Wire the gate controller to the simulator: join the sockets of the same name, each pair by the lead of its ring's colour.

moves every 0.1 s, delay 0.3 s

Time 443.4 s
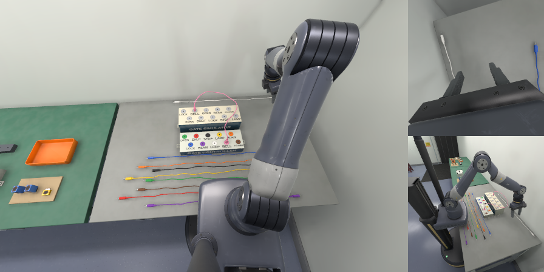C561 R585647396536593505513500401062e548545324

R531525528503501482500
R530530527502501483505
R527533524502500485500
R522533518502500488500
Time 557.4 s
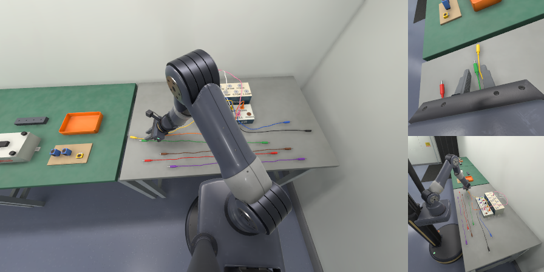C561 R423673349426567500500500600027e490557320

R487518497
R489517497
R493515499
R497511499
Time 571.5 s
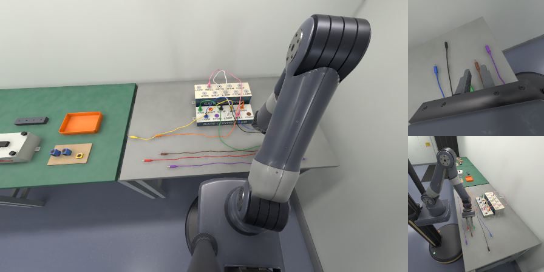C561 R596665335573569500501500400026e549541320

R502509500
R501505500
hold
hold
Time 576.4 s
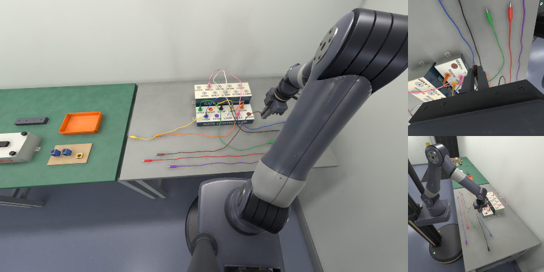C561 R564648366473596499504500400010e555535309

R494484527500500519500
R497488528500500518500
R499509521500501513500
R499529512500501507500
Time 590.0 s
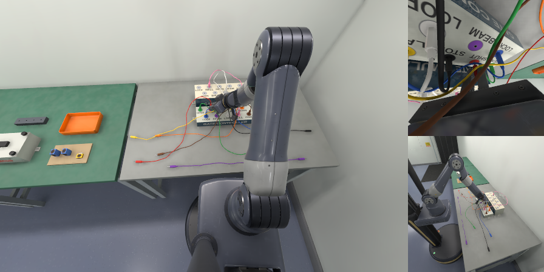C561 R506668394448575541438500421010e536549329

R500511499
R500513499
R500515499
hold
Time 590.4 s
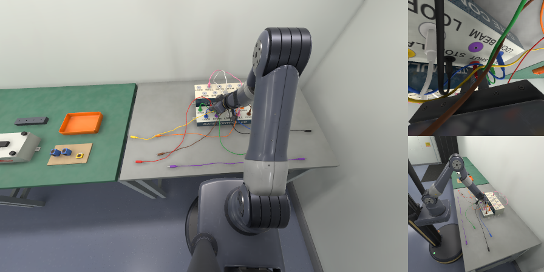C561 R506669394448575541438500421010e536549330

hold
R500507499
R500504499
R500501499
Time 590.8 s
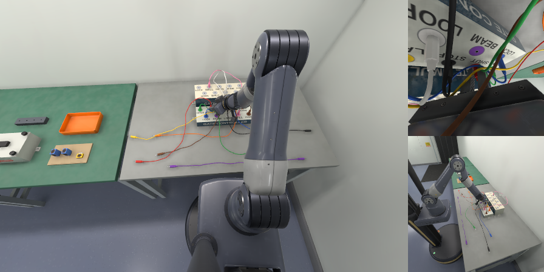C561 R506670394447574542438500421010e536551332

R500498499
hold
hold
hold
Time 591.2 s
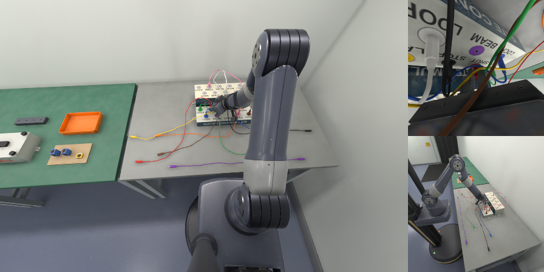C561 R506670393448575541438500421010e536550331

hold
R500498499500500500513
hold
hold
hold
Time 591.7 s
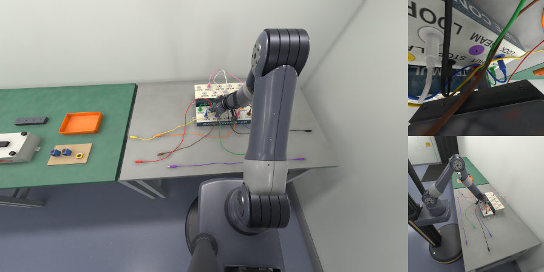C561 R506670393448575540438500421013e535550330

R501499499
R503490498
R505477495
R506468489499502499500
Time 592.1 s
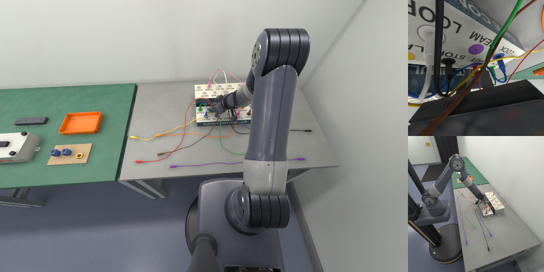C561 R506670393448575540438500421023e536550330

R506464484498506497500
R504471480496510495500
R501482476494513494500
R498490475492514494500
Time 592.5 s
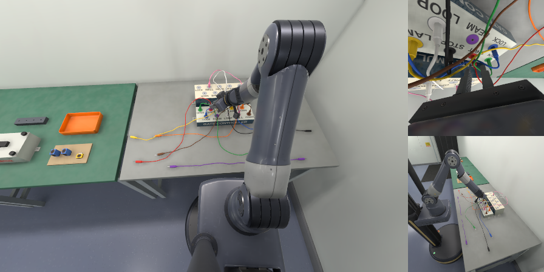C561 R508659391450576541436500423023e536544324

R498492476492514494500
R499493479494513495500
R499494482495511496500
R499495484494510497500
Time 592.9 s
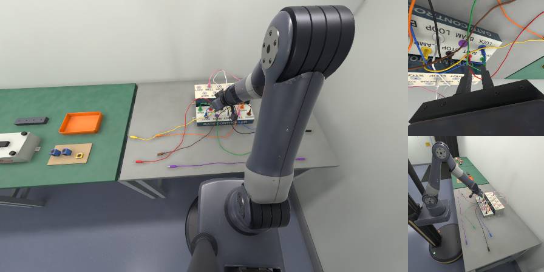C561 R508651379468585541421500439023e531532306

R499496484494510497500
R499497483493511497500
R498496481493512497500
R497497478492514497500
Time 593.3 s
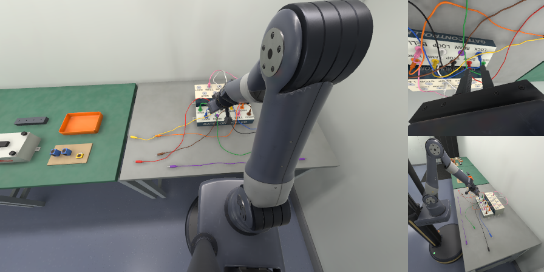C561 R507649372479590539412500452023e529528299

R497497476490516497500
R497498476490517497500
R496499476490517497500
R494500475489516498500
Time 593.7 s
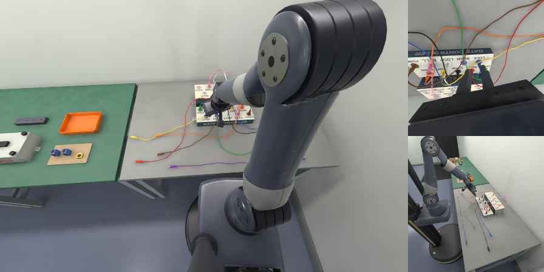C561 R505647363490595530404500471023e526526293

R494500476489516500500
R494500476490516500500
R493500476490516501500
R492500476489516501500
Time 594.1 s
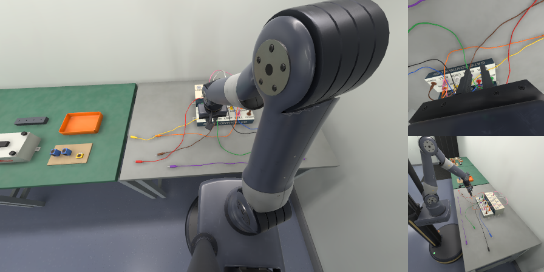C561 R503647353499599516400500495023e524526291

R492500478489516502500
R491500480490516503500
R490499480490516503500
R490499481490516504500
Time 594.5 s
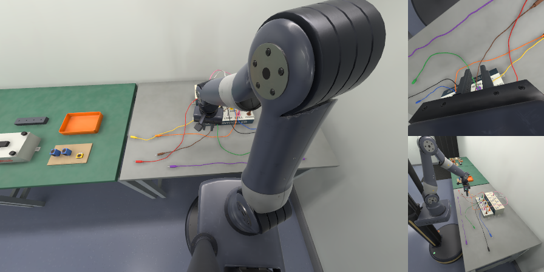C561 R500647344501600503401500516023e523525290

R489500481490516504500
R488500482490516505500
R488499484491515506500
R488499485491516506500
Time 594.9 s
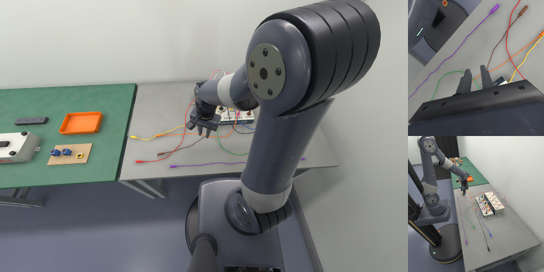C561 R495647335495599488409500541023e523526290

R487499485491516506500
R486500486492516507500
R486500487493516508500
R486502488493516508500
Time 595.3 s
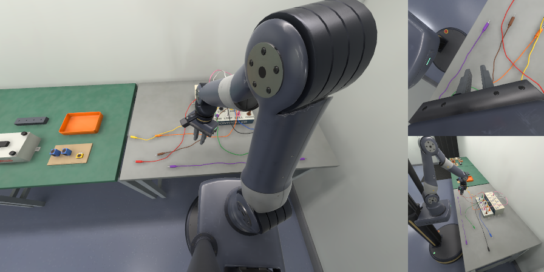C561 R489647327481595476423500564023e523526291

R486504488493516508500
R485506489494515509500
R485509489495516510500
R484512490495516510500
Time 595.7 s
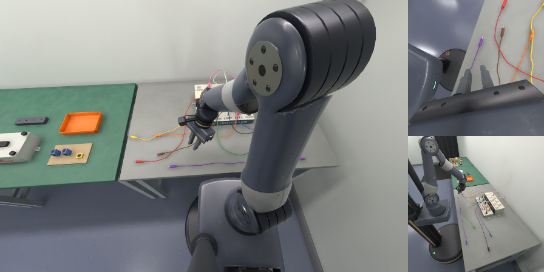C561 R482648322464589473441501581023e523526293

R484514492496515510500
R484517493497515510500
R484520493497516510503
R484521494497516511500
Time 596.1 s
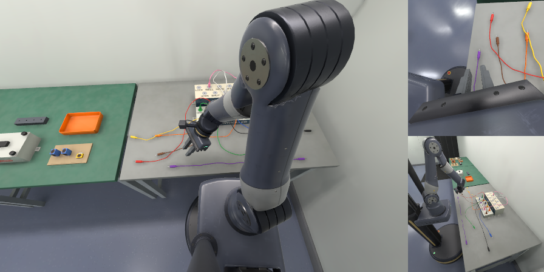C561 R475653318446581478462500592023e521529298

R484520495498516511500
R486522497499514508500
R490524499500509505500
R493521499500505503500
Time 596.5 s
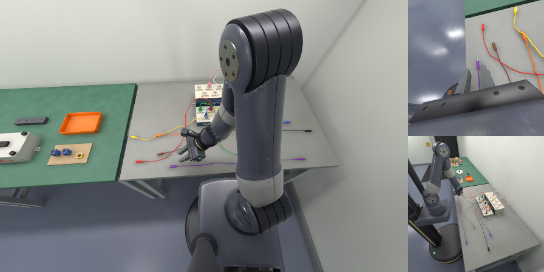C561 R468663315430571489485500599026e513537311

R496514500
R499507500
R500504499
hold
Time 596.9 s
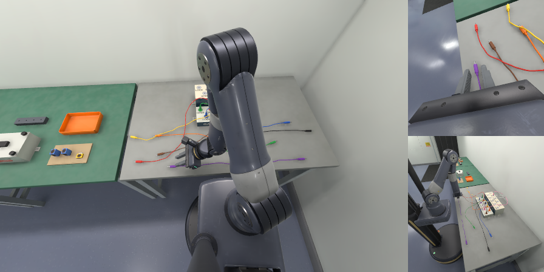C561 R464672314426567495494500600026e506547321

hold
hold
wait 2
R501499500
hold
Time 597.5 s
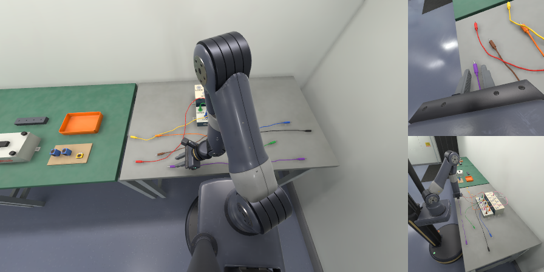C561 R464673314426567495494500600026e505549322

hold
R495507498500500501494
R489515496
R487518495
R490517496
R494515498
R497511500
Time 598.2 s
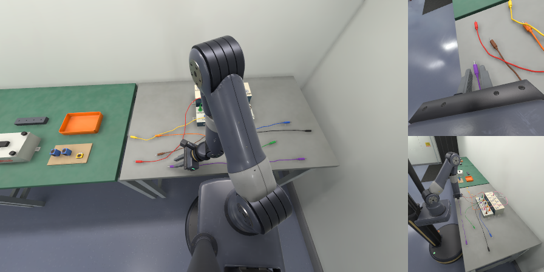C561 R462676313426567495494500600020e501552324

R499505499
R500503499500500499480
hold
hold
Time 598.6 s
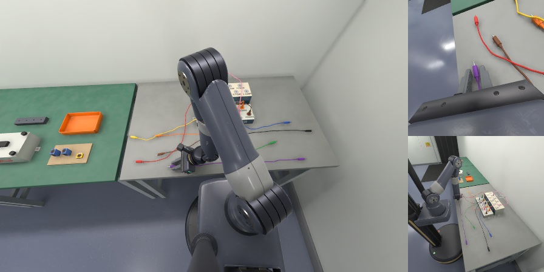C561 R458682313425566495494500600020e495560326

R500503503501501500500
hold
hold
R500501503
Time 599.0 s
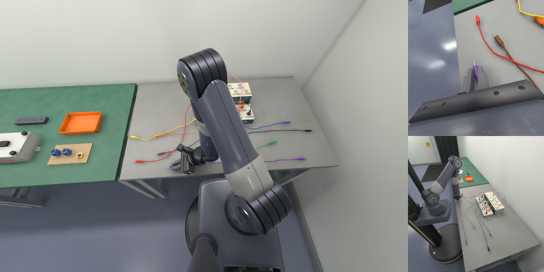C561 R458682312426567495493501600011e494560327

R500497503
R501483503501500499500
R505469502500499497500
R514469507500496492500
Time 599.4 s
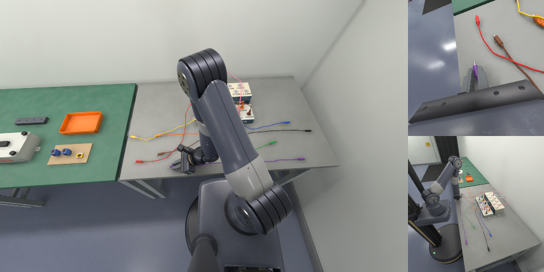C561 R458682312426567495494500600011e495559326

R523476513501493487500
R526483517502493485500
R524489517502493485500
R523491516502493485500
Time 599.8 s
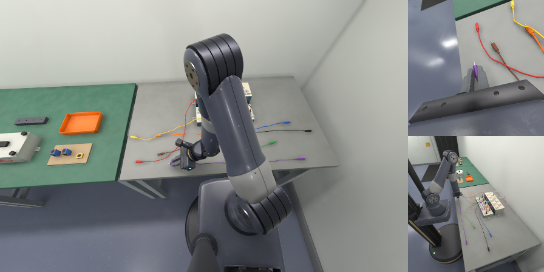C561 R461672314430571494491500600011e502546317

R523491516503494486500
R523490516504494486500
R523490517503493486500
R525490519504492485500
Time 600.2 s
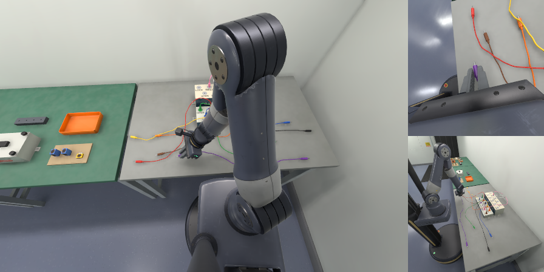C561 R471667322448585489481500598011e512535307

R527488521505492484500
R527487522506492483500
R527487523506492483500
R526486524507492483500
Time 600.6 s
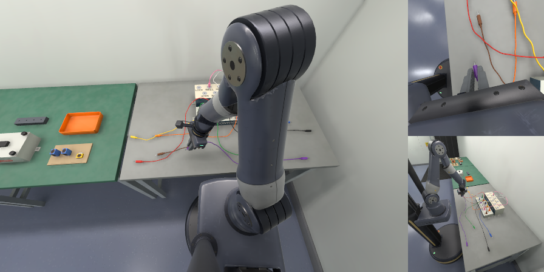C561 R482661331471595491469500595011e517530300

R526487524507492483500
R525486525508492484500
R524485525508492484500
R523485526509492484500
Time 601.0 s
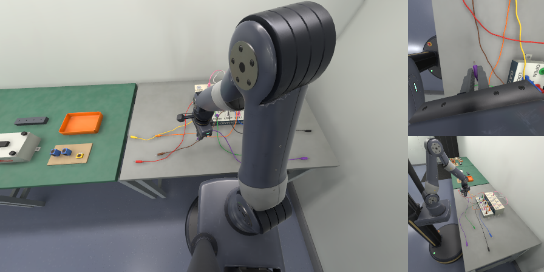C561 R493655342496600498458500591011e519529297

R523485527509492485500
R521485527509492485500
R519485529510491485500
R515485531510491486500
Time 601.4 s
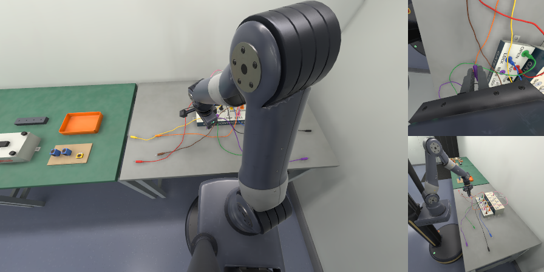C561 R503649354518598512447499585011e519528296

R513483533511492486500
R510483535512492487500
R507487535512492487500
R505505528509494490500
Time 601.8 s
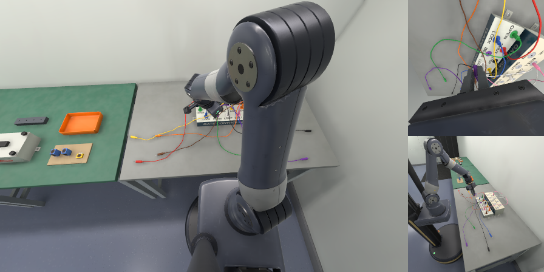C561 R511642367536589529436500577011e517529298

R503525520506496494500
R502537510504498497500
R502541502
R501538499
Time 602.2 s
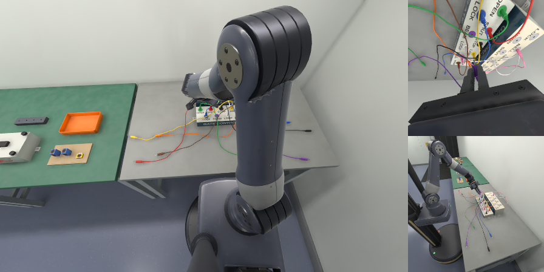C561 R513640380545577544430500571011e514532303

R500529499
R500519499
R501511499
R501505499
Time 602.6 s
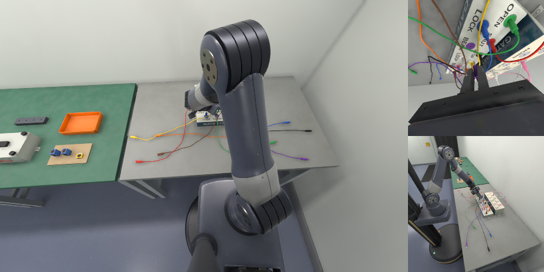C561 R514658382547574548428500570011e507543316

R501502499
hold
R501500499
hold
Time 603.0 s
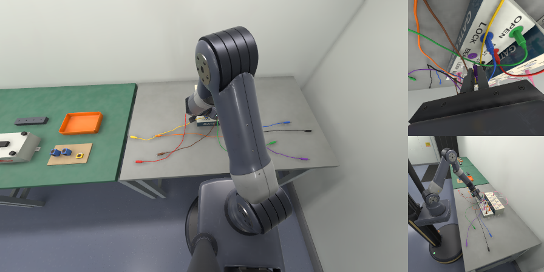C561 R514663382546575548428500570011e506545318

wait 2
R501505499
R501510499
R501511499
R501509499
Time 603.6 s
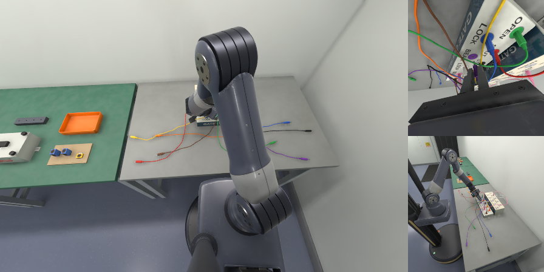C561 R514663382546575548428500570011e506545318

R501505499
hold
hold
R501506500
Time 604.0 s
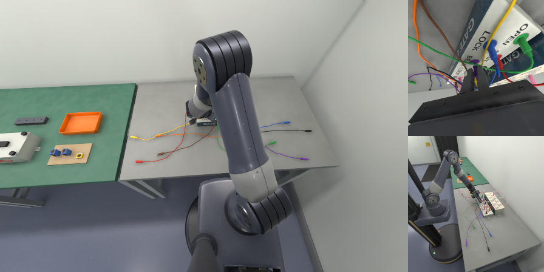C561 R514668382547574548428500570011e504548321

R501511500
R501512500
R501514500
R501511500
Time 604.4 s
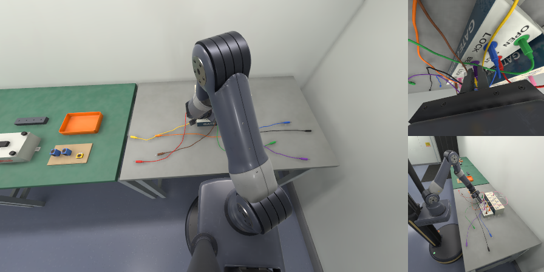C561 R514669382547574548428500570011e503549322

hold
R501508499
R501504499
R501501499
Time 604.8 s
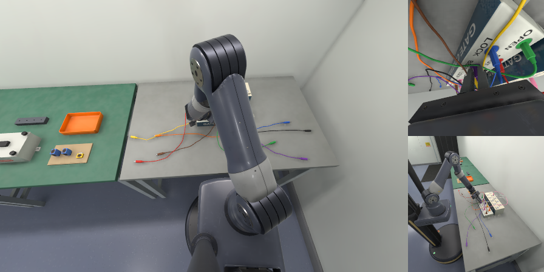C561 R514670383548573549429500570011e502550323

R501499499
R501498499
hold
hold
